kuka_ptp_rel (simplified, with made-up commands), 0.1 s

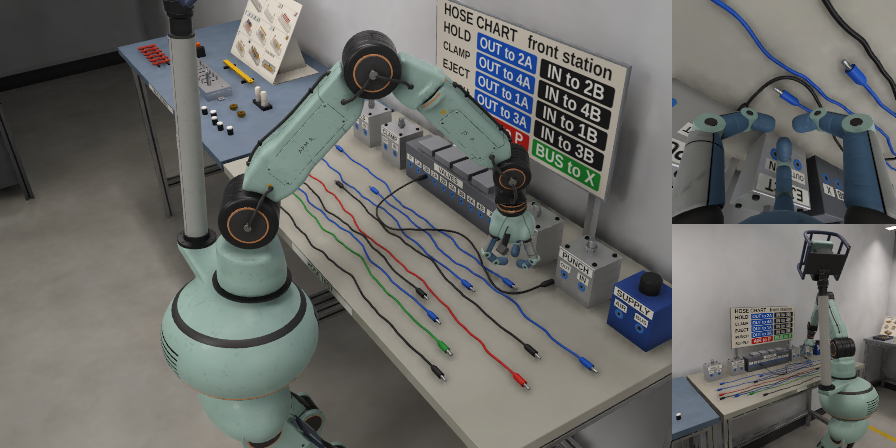R joints 27 30 101 13 37 -135, 477 -221 62, 14 3 -99, -14 99 1, 22, tips 0 -19 133, 16 9 132, -17 10 132. Torso joints 291. Base. Camera -385 -1133 1004, 36 75 -56, 88 -48 -7

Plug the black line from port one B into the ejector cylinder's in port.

PTP_REL {A1 0.43, A2 0.34, A3 -0.82, A4 -0.51, A5 -0.13, A6 3.21}
GRIP(23.3)
